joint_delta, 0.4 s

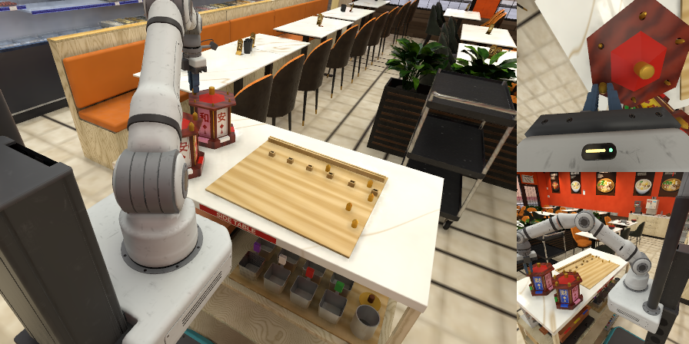R joints -32 48 63 0 68 52, 641 364 1090, 1 0 -100, -34 -94 -1, 15. Torso joints 606. Base. Camera -255 -366 1528, 73 36 -58, 48 -88 6

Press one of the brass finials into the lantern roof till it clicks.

R499499498498505501493 B500500500
